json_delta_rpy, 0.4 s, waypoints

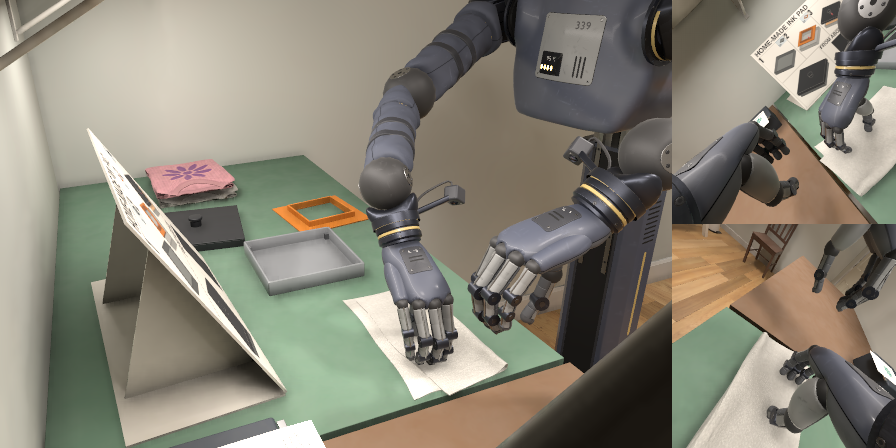R 576 194 16, 0 0 -100, 18 98 0, 49, tips 16 15 124, 21 79 125, 4 79 125, -13 79 121, -27 81 109. L 575 328 132, 16 -6 -99, -93 34 -17, 35, tips 15 -22 124, 21 -72 126, 4 -72 125, -13 -73 122, -28 -74 109. Camera 1016 710 483, -46 -79 -40, -86 51 -2

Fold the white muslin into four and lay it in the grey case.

{"right": {"position": {"x": 21.8, "y": -8.4, "z": -1.7}, "rotation": {"roll": -0.4, "pitch": -0.1, "yaw": -3.9}, "thumb": {"thumb_x": -0.3, "thumb_y": -0.2, "thumb_z": 0.0}, "index": {"index_x": 0.0, "index_y": -1.1, "index_z": 0.0}, "middle": {"middle_x": -0.5, "middle_y": 0.0, "middle_z": -0.3}, "ring": {"ring_x": 0.0, "ring_y": -0.4, "ring_z": 0.0}, "little": {"little_x": 0.1, "little_y": 0.2, "little_z": 0.0}}, "left": {"position": {"x": 0.6, "y": -0.2, "z": -0.4}, "grip": 0.36, "thumb": {"thumb_x": 0.2, "thumb_y": -0.2, "thumb_z": 0.0}, "index": {"index_x": 0.0, "index_y": -0.1, "index_z": 0.0}, "little": {"little_x": 0.0, "little_y": -0.2, "little_z": 0.0}}}
